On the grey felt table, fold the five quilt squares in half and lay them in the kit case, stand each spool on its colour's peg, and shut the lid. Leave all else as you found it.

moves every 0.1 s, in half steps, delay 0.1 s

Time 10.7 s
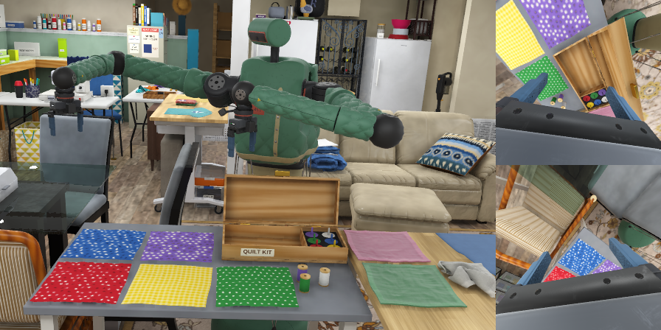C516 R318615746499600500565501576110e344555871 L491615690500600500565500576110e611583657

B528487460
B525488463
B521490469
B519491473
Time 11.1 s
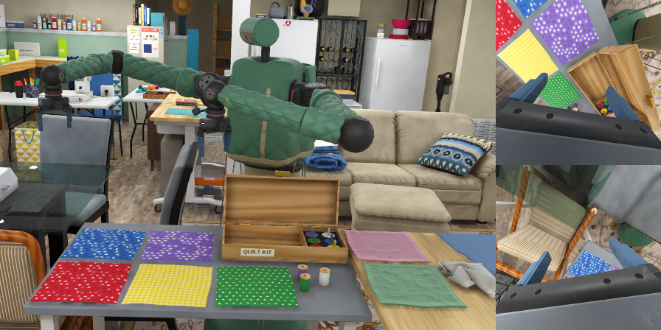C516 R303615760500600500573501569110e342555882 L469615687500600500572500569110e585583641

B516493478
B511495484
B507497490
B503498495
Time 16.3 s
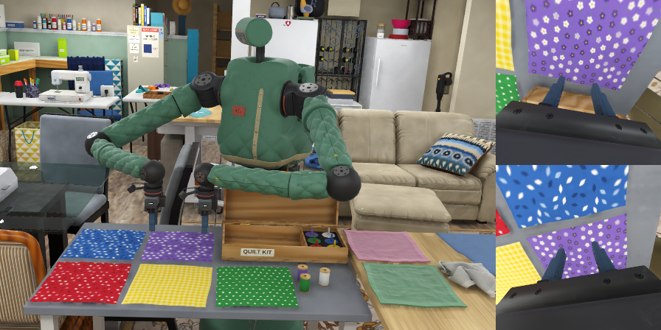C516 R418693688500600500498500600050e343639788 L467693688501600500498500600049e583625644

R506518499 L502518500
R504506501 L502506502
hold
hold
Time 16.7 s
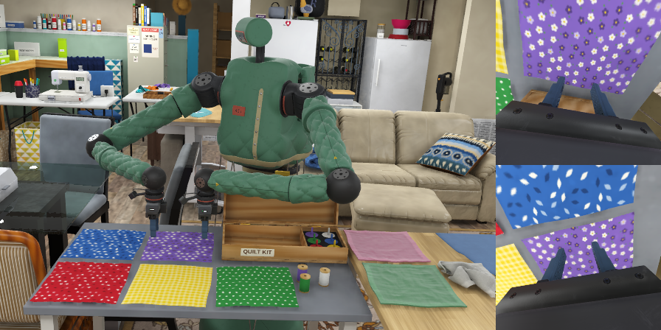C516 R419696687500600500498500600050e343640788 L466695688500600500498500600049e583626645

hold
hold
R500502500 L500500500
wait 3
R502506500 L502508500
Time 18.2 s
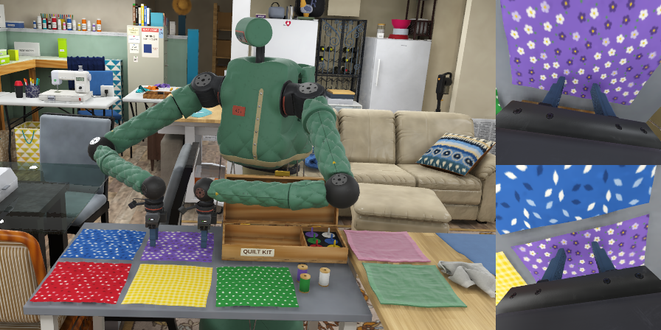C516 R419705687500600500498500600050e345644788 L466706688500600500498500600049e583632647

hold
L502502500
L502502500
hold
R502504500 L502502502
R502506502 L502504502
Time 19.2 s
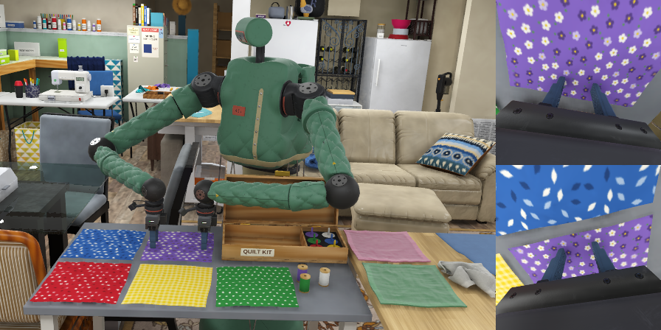C516 R419707687500600500498500600050e345644789 L466707688500600500498500600049e583633647

R502506502 L502506500
R502506502 L502506500
R500506500 L502506502
R500508500 L502508502
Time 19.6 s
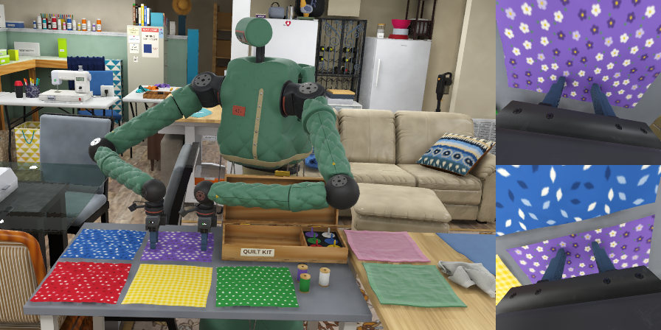C516 R419708687500600500498500600050e345644789 L466708688500600500498500600049e583633647

hold
R500508500500500500500
hold
hold
R502508500500500500493 L502508502500500500493
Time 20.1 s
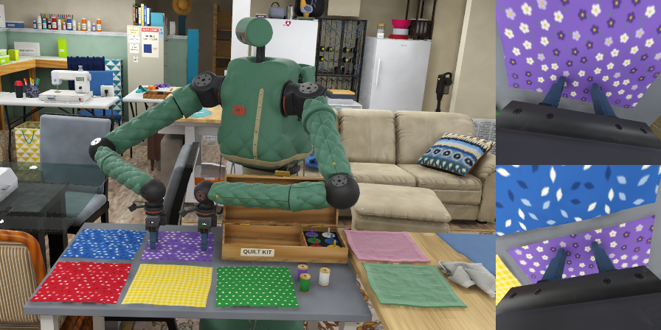C516 R419708687500600500498500600050e345644789 L466708688500600500498500600049e583633647

R502506500
L502506502
hold
R500506502
R500504502
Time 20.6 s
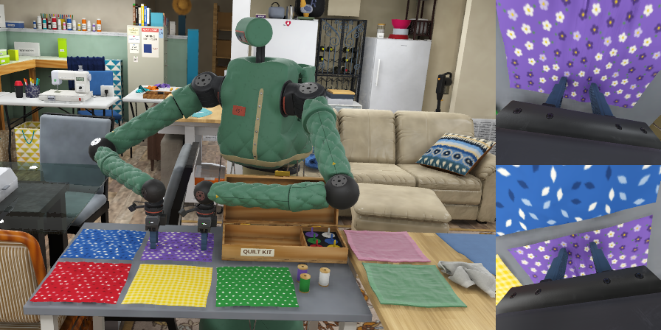C516 R419708687500600500498500600043e345644789 L466708688500600500498500600043e583633647

R500504502500500500495 L502506500500500500495
R500506502
hold
hold
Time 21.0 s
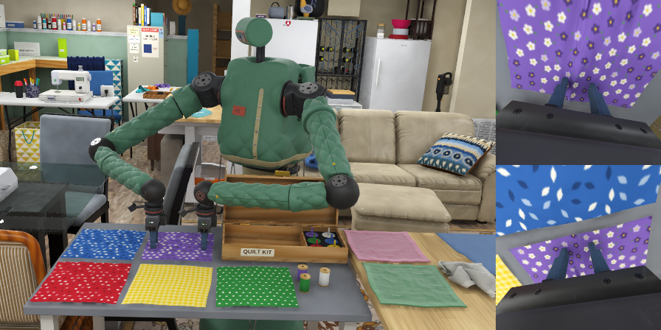C516 R419708687500600500498500600038e345644789 L466708688500600500498500600038e583633647

R502506502500500500493 L502506502500500500493
hold
hold
hold
R502506502500500502495 L502506502500498500495
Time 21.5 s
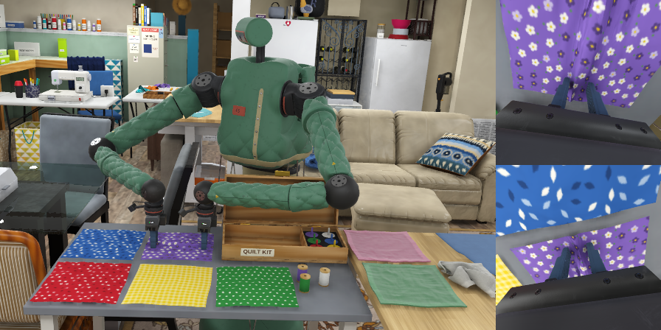C516 R419708687500600500498500600032e345644789 L466708688500600500498500600032e583633647

hold
R500506502500500500500
hold
R502506502500500500493 L502506500500500500493
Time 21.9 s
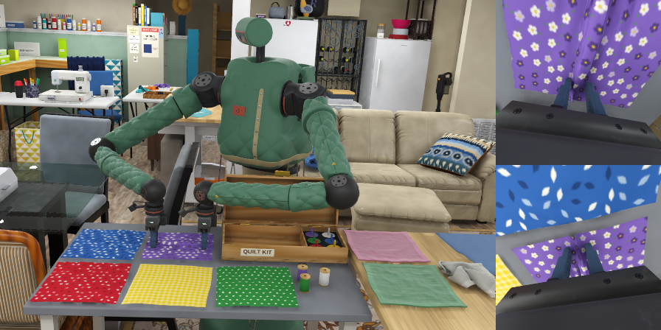C516 R419708687500600500498500600028e345644789 L466708688500600500497500600027e583633647

hold
hold
hold
R500506502500500500495 L502506502500500502495
hold
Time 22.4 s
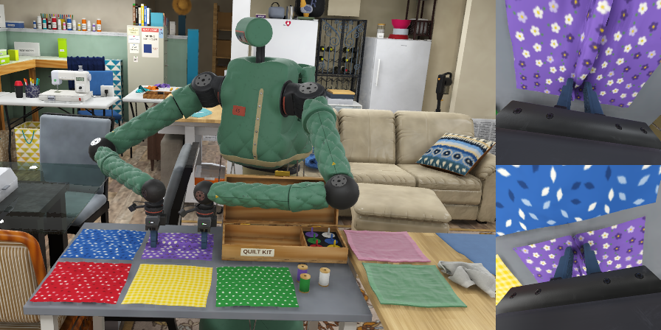C516 R419708687500600500498500600017e345644789 L466708688500600500497500600016e583633647

hold
L502508502
R502506502500500500492 L502508502500500500492
R502506502500500500492 L502506502500500500492
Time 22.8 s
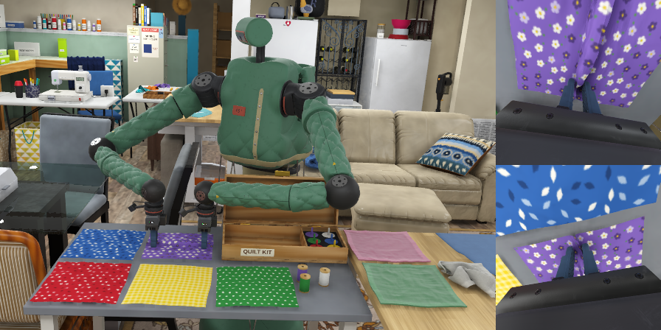C516 R419708687500600500498500600008e345644789 L466708688499600500497500600009e584633647

R502506502500500500495 L502506502500500500495
L502506502500500500495
L502506502500500500495
hold
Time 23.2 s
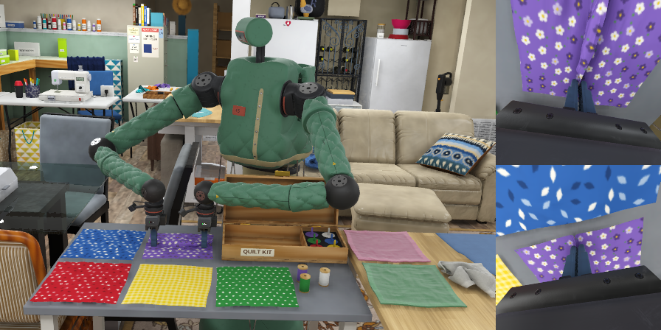C516 R419708687500600500498500600002e345644789 L466708688499600500498500600002e583633647

L502508502
hold
L502506502
hold
hold
hold
R502504502
L502508502
hold
R500506500 L502506502
hold
hold
hold
L502508502
hold
hold
L502506502
hold
hold
hold
R502504502 L502508502
hold
L502506502
R500506500
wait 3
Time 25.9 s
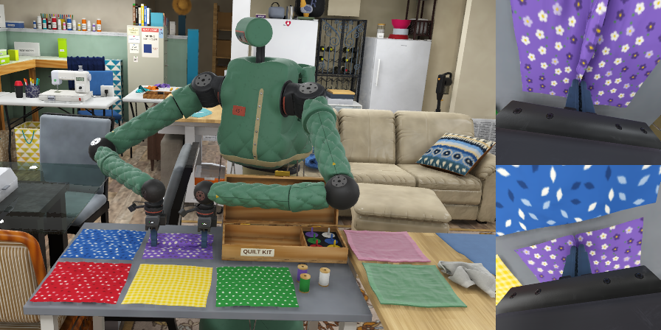C516 R419708687500600500498500600002e345644789 L466708688499600500498500600002e583633647

L502508502
hold
hold
L502506502
hold
hold
R502504502 L502508502
hold
L502506502
R500506500
hold
hold
L502508502
hold
hold
L502506502
hold
hold
L502508502
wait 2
R502498502 L502500502
R502488502 L502490502
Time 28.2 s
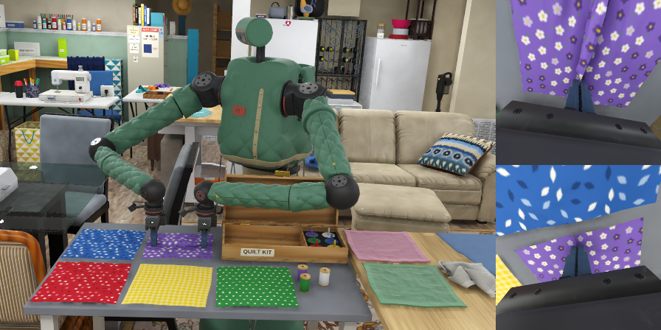C516 R419708687500600500498500600002e345644789 L466708688499600500498500600002e583633647

R500470500 L502472502
R500454502 L504456501
R502446502 L505448503
R502444502500500502500 L502444502
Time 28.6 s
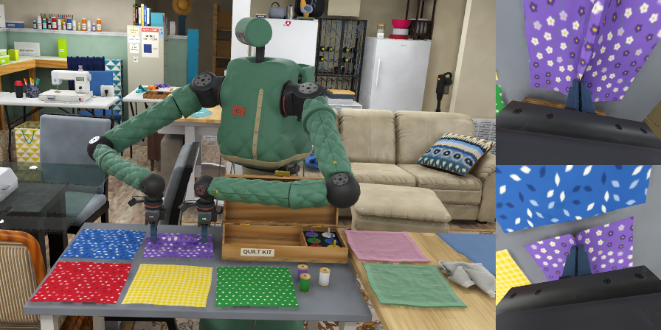C516 R419699687500600500498500600002e344641788 L466700688499600500497500600002e584630646

R502444500 L502446502
R502446500 L502446502e494466487
R502446502 L502446502
R502444502 L502444502
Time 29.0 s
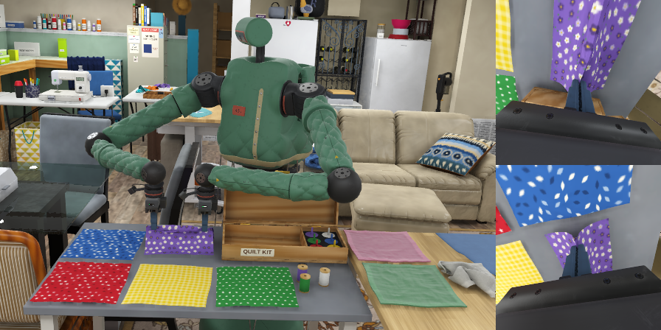C516 R419688687500600500498500600002e342637787 L466688688499600500497500600002e584624644

R502446502 L504446501
R502444500 L504444501
R502446500 L502446502
R502446502 L502446500500500498500
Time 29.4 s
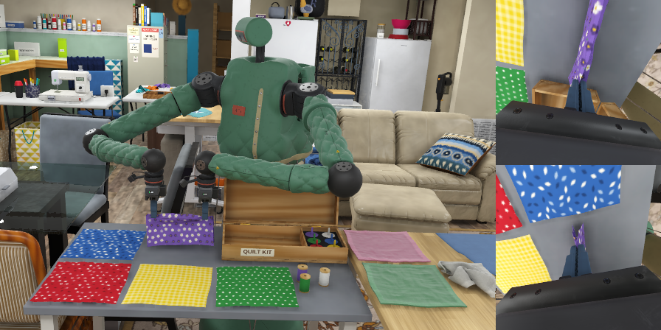C516 R419676687500600500498500600002e341633785 L466676688499600500498500600002e583619642

R502444502 L502446502
R502444502 L502444502
R502448502 L502448502
R502450500 L502452502e493470491
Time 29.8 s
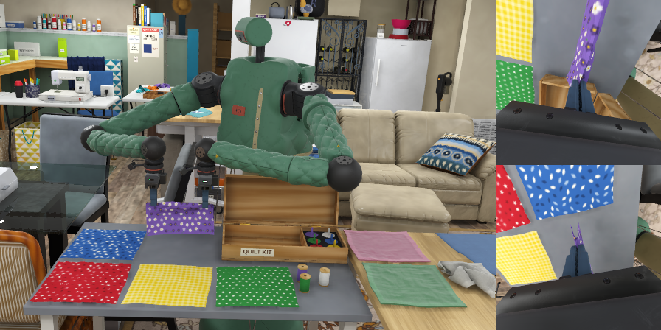C516 R419664687500600500498500600002e339628783 L466665688500600500498500600002e582613640

R502462500 L502464502e495470491
R502476502 L502476502e497482494
R502490502 L504490501
hold
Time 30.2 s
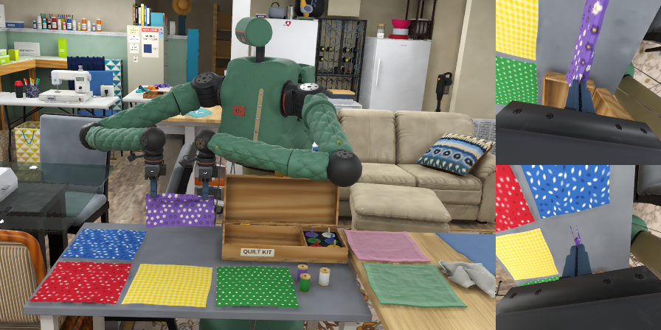C516 R419659687500600500498500600002e339626781 L466659688500600500498500600002e581610639

hold
hold
R502500502
hold
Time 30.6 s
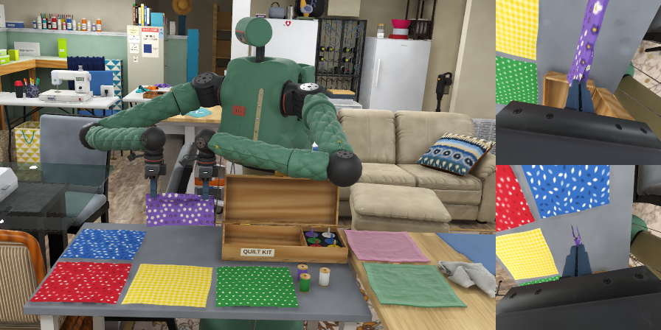C516 R419659687500600500498500600002e339626781 L466659688500600500498500600002e582610639

hold
hold
hold
R512500502502500502500e502494484 L512500502502500500500
R525500502504500501500e504484471 L525500502504500499500
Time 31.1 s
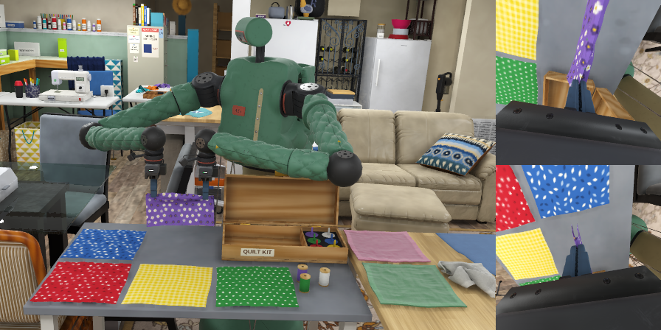C516 R419659687500600500498500600002e339625781 L466659688500600500498500600002e582610639

R547500503506500501500e509476452 L547500503506500501500
R563500504508500501500e513470439 L565502504508500501500
R576500507510500500500e518470431 L576502507510500500500
R578500506512500500500e521464426 L576500507512500500500
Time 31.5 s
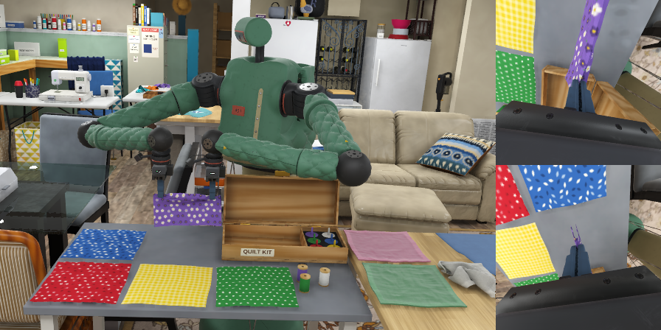C516 R429658687499600505498495600002e341620770 L476659689500600505498495600002e596610641

R576500509512500500500e527464423 L578500508512500500500
R576500509512500500500e531476426 L576500507512500500500
R576500509512500500500e531472426 L576500509512500500500
R576500509512500500500e535472426 L576500507512500500500
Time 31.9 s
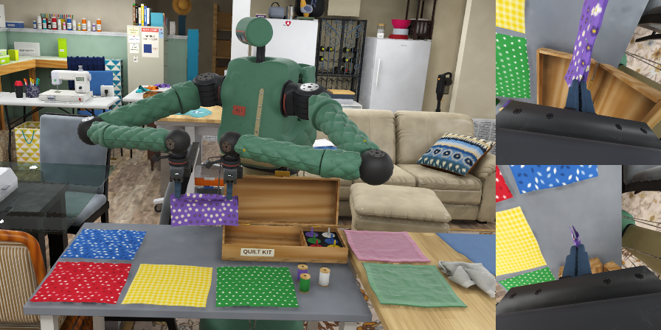C516 R445658689499599514498486599002e347614755 L492658690499599514498486599002e615608647

R574498507512500500500e538476429 L576500507512500498500
R576500509512500498500e541466427 L576500509512500498500
R575502511512500498500e542474433 L575500511512500500500
R573502513510500500500 L575502511510500500500
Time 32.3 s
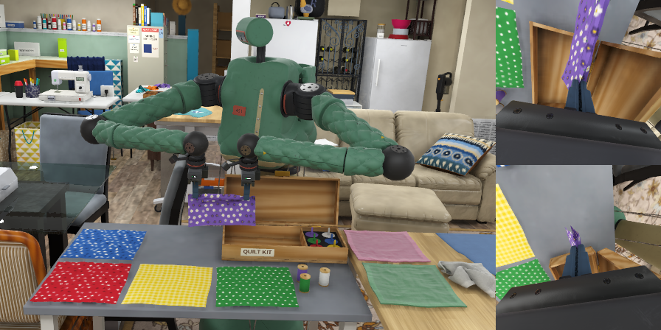C516 R461658690499598522498478598002e354608741 L508658691499598522498478598002e633605655

R573502515510500500500 L575502513510500498500
R573502513508500501500 L573504515510500498500
R573504515508500499500 L573504515510500498500
R573504515508500499500e557508449 L573504515508500499500
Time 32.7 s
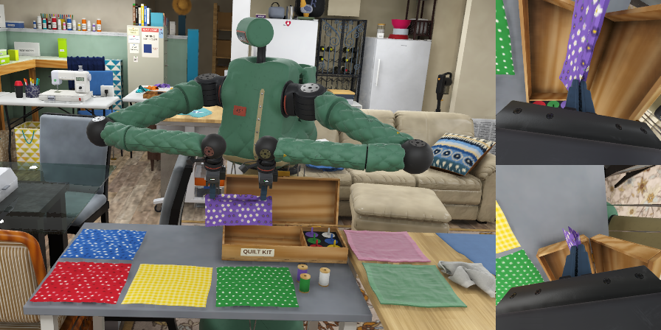C516 R476658692498596529498471596002e365611730 L524659693499596529498471596002e651601665

R573504515510500498500e554478443 L573504515508500499500
R571506515508500501500e552468443 L571504515508500501500
R561510517508500501500e548490456 L563508517508500501500
R553516518508500499500e544512469 L553516518508500499500
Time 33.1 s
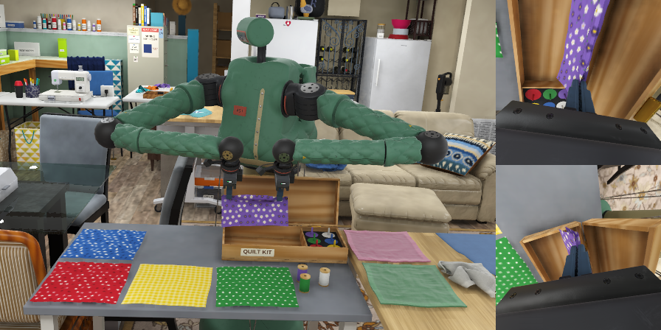C516 R491660695498594535498465594002e376608719 L539659695499594535498465594002e666595678

R535524517e530520483 L535524517
R521534517 L523532517
R507540517 L511538517500502500500
R501542518500500500500 L503544518
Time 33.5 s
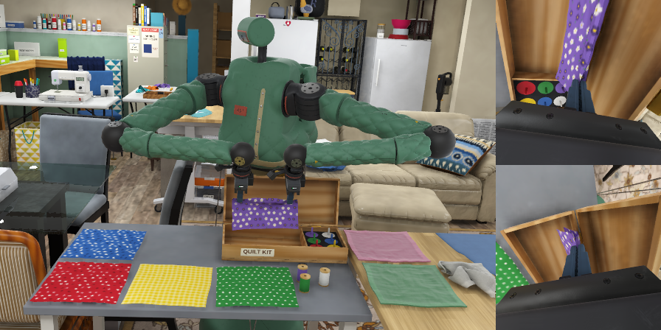C516 R498665698499593538498462593002e380613718 L546665699499593537498463593002e670594683

R498542516 L499544518500500500500
R498542516 L499542518
R500532514 L500530512
R500520510 L499520508
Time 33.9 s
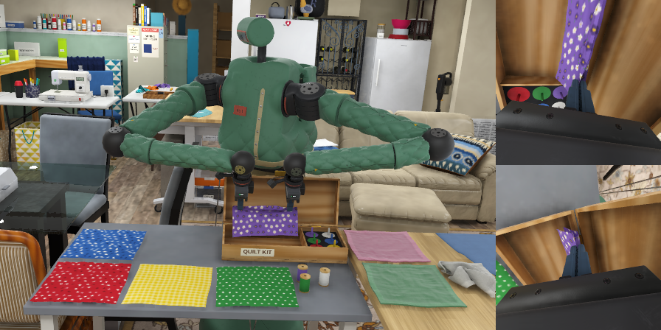C516 R499673701499593538498462593002e380617719 L546673702499593538498462593002e669598682

R499510506 L499510506
hold
R498502502
L500502502
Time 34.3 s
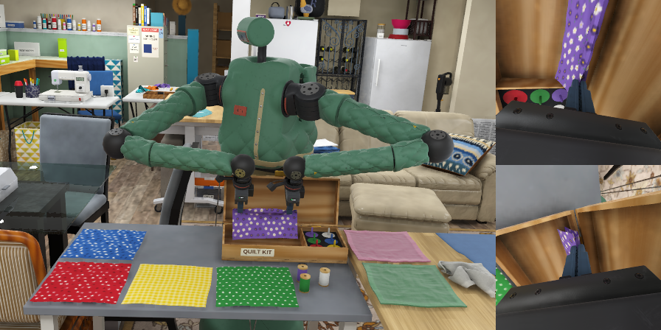C516 R499675701499593538498462593002e380618720 L546675702499593538498462593002e669598682

hold
hold
R497502505 L499500504
hold
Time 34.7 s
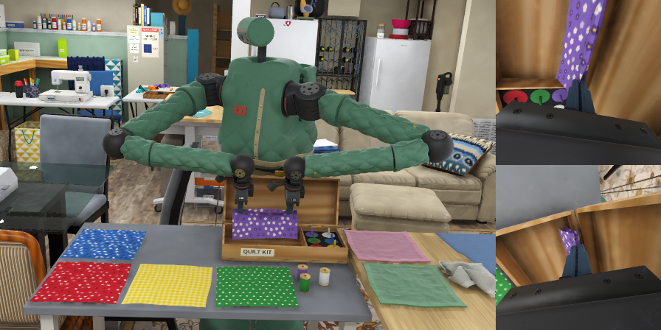C516 R499675701499593538498462593002e380618720 L546675702499593538498462593002e669598682

L497502505
R496500503
hold
hold
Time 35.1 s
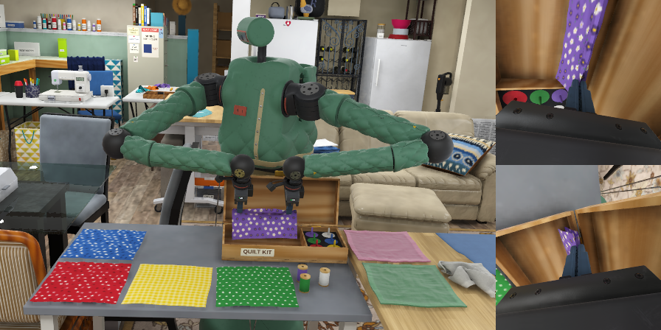C516 R498675701499593538498462593002e379618720 L546675702499593538498462593002e669598682

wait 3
R499502506 L501502506
R500504510 L500504510
R498508512 L500508514
R498512512 L500510514
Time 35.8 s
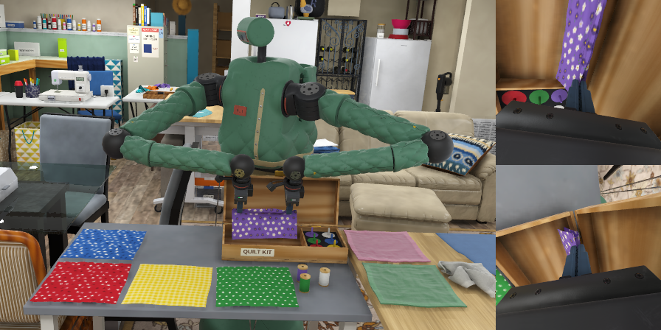C516 R498675702499593538498462593002e379618720 L546675703499593538498462593002e669599682

R499514506 L499512506
R499514496 L499514496
R500514486 L500516486
R499514480498500500500 L501516480498500500500
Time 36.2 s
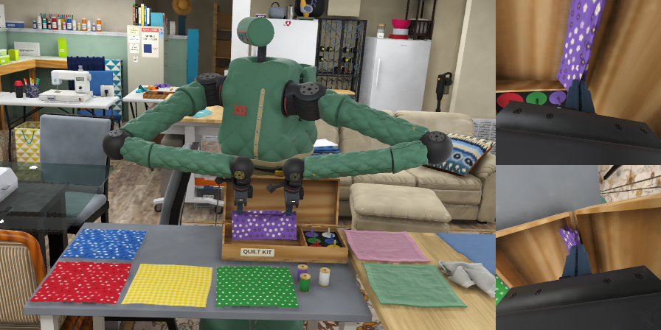C516 R498678702499593538498462593002e380620720 L546678704499593538498462593002e668600682

R499516478 L501514478
R499514478 L501514478
R499514478498500500500 L499514478498500498500
R499516478 L499516480
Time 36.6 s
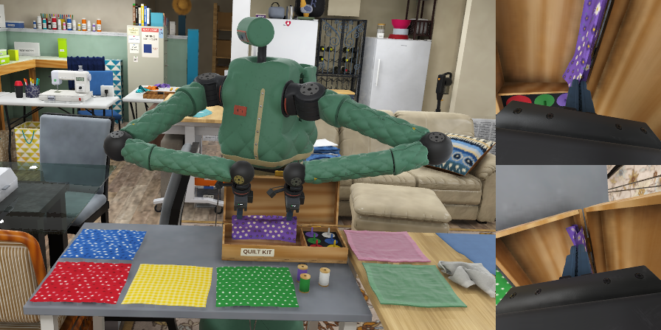C516 R498681697499593537498463593002e381620720 L546681698499593537498463593002e668600682

R499518480496500499500 L501518480496500501500
R499518480 L501518480496500501500
R499518482496500501500 L501518482
R499518482496500501500 L501520482498500498500e495498491
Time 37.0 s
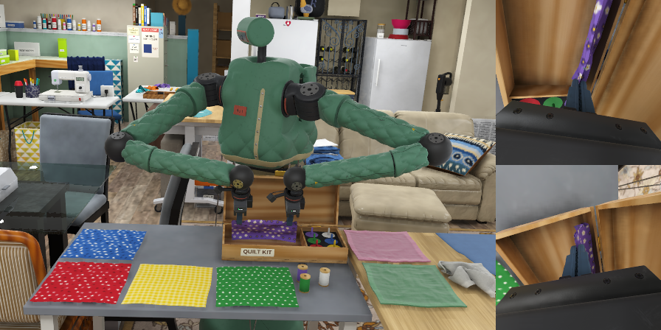C516 R498684692500594535498465594002e382621719 L546684694499594535498465594002e667601681

R499520480496500501500 L501520482496500499500
R499520480496500501500 L499518480
R499520482 L501520480496500501500
R499520482496500501500 L501520482496500501500
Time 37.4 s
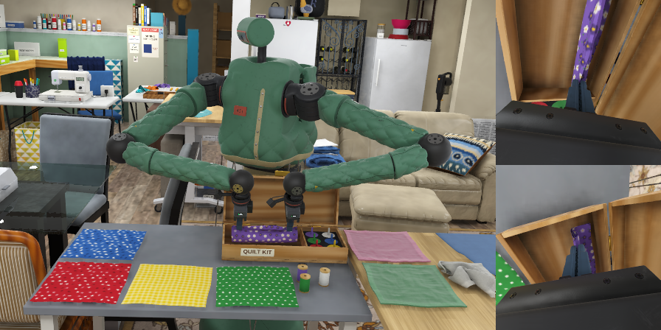C516 R498688688499594533498467594002e384622718 L546688689499594533498467594002e666601680

R499522482496500499500 L500520484496500499500
R499522482494500499500 L499520482494500499500
R499522482 L499522480
R499522482494500501500 L501522482496500501500
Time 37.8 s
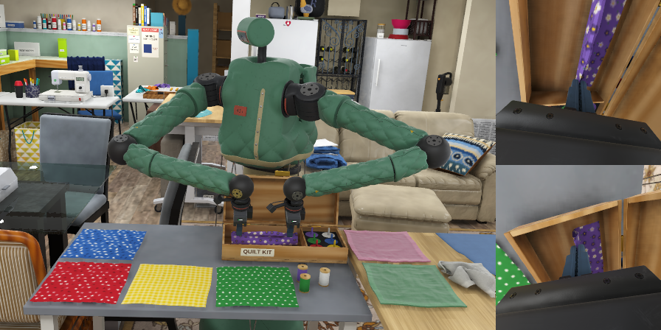C516 R499692684500595530498470595002e385624718 L546692685499595530498470595002e665602680

R499522482 L502522484494500499500
R500522484496500501500 L502522484
R500522484496500501500 L500522484496500499500
R498522486494500499500 L500522486496500501500
